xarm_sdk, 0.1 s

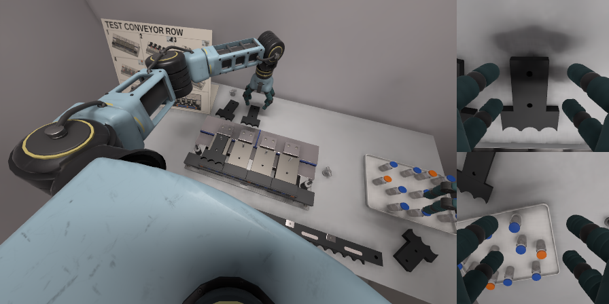R 382 -368 195, 0 0 -100, 0 100 0, 58, tips 19 -37 131, 19 37 131, -19 37 131, -19 -37 131. L 585 176 54, 0 0 -100, 23 -97 0, 57, tips 19 37 131, 19 -36 131, -19 -37 131, -19 36 131. Base. Camera 107 31 550, 37 23 -90, 52 -86 0
right.set_servo_cartesian([381.9, -367.7, 195.2, 179.9, 0.0, -179.9])
right.set_gripper_position(438)
right.move_thumb(18.6, -37.2, 130.9)
right.move_index(18.6, 36.6, 130.9)
right.move_middle(-18.6, 36.5, 130.9)
right.move_ring(-18.6, -36.5, 130.9)
left.set_servo_cartesian([585.0, 176.1, 54.1, -179.8, 0.0, 13.0])
left.set_gripper_position(434)
left.move_thumb(18.6, 37.0, 131.1)
left.move_index(18.6, -36.3, 130.6)
left.move_middle(-18.6, -36.7, 130.5)
left.move_ring(-18.6, 36.5, 130.7)
base.move(0.0, 0.0, 0.0)

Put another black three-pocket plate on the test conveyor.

right.set_servo_cartesian([381.9, -367.6, 195.3, 179.9, 0.1, -179.9])
right.set_gripper_position(437)
right.move_thumb(18.6, -37.4, 130.9)
right.move_index(18.6, 36.8, 130.9)
right.move_middle(-18.6, 36.9, 130.9)
right.move_ring(-18.6, -36.8, 130.9)
left.set_servo_cartesian([567.4, 174.7, 34.1, -179.8, 0.0, 13.1])
left.move_thumb(18.6, 36.6, 131.1)
left.move_index(18.6, -36.1, 130.6)
left.move_ring(-18.6, 36.4, 130.8)
base.move(0.1, 0.1, 0.0)
